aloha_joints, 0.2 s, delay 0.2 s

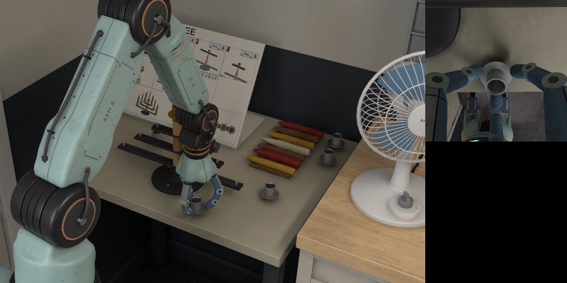R joints 8 23 122 3 25 110, 377 -54 30, 0 0 -100, -51 -86 0, 43, tips 0 -29 147, 26 15 146, -25 15 146. Torso joints 222. Base. Camera -716 -675 1039, 74 39 -55, 48 -88 2
[0.131, 0.402, 2.135, 0.051, 0.429, 1.926, 0.30, 0.000, -0.029, 0.147, 0.026, 0.015, 0.146, -0.025, 0.015, 0.146, 0.222, 0.000, 0.000, 0.000]

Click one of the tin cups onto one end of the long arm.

[0.131, 0.403, 2.136, 0.051, 0.425, 1.925, 0.24, 0.000, -0.023, 0.146, 0.022, 0.013, 0.146, -0.022, 0.013, 0.146, 0.222, 0.000, 0.000, 0.000]
